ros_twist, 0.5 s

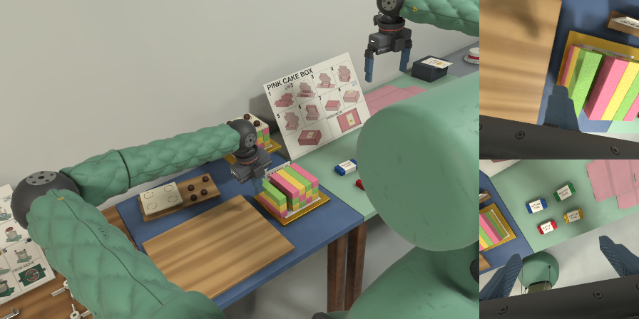R 791 -463 1143, 0 0 -100, 0 -100 0, 110. L 769 -18 896, 3 -17 -98, 19 -97 18, 0. Camera -81 269 1642, 79 -22 -58, -35 -93 -12

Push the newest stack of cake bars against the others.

right_twist: {linear: {x: -0.001, y: -0.002, z: 0.000}, angular: {x: 0.00, y: 0.00, z: 0.00}}
right_gripper: {position: 0.110}
left_twist: {linear: {x: 0.001, y: -0.010, z: -0.132}, angular: {x: 0.00, y: 0.00, z: 0.00}}
left_gripper: {position: 0.000}
